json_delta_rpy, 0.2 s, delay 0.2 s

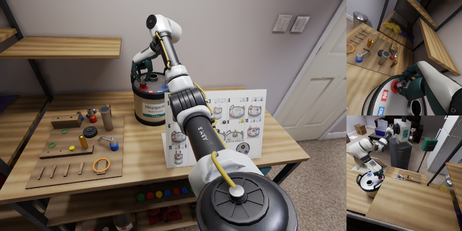R 541 -565 239, 0 0 -100, 87 49 0, 15, tips 15 31 124, 24 61 125, 6 61 125, -10 41 61, -21 40 55. Base. Head -56 38. Camera 83 -77 609, 38 -65 -65, -83 -56 7

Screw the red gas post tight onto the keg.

{"arm": {"position": {"x": 0.0, "y": -0.4, "z": -0.2}, "rotation": {"roll": -0.2, "pitch": 0.1, "yaw": -19.3}, "grip": 0.00, "thumb": {"thumb_x": 0.7, "thumb_y": 1.4, "thumb_z": -0.7}, "index": {"index_x": -0.5, "index_y": -1.1, "index_z": -0.7}, "ring": {"ring_x": 0.3, "ring_y": 0.8, "ring_z": -1.3}, "little": {"little_x": -0.6, "little_y": 1.0, "little_z": -0.7}}}
